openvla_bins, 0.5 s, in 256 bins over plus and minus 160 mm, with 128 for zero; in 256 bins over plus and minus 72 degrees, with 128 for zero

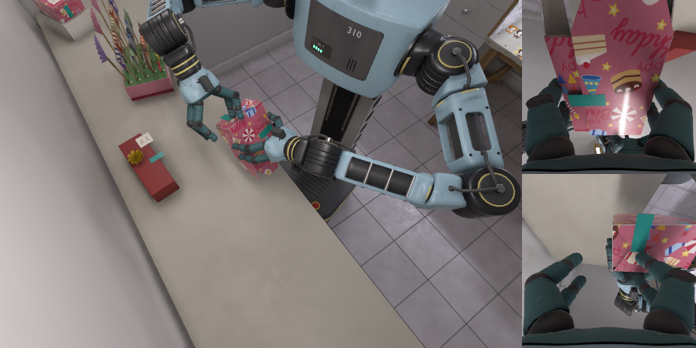R -90 -115 674, 45 73 52, 67 -65 34, 69, tips 19 -43 128, 19 43 128, -19 42 129, -19 -43 128. L -13 -98 743, -63 -30 71, -67 68 -31, 112, tips 19 61 130, 19 -66 130, -19 -66 131, -19 62 131. Base. Camera 1680, -2 -43 -90

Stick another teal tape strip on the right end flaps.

122 123 123 128 128 128 160 128 128 128 128 128 128 128 128 128 128 128 128 128 128 128 128 128 128 220 128 128 128 127 128 128 127 128 129 128 128 128 128 128 128
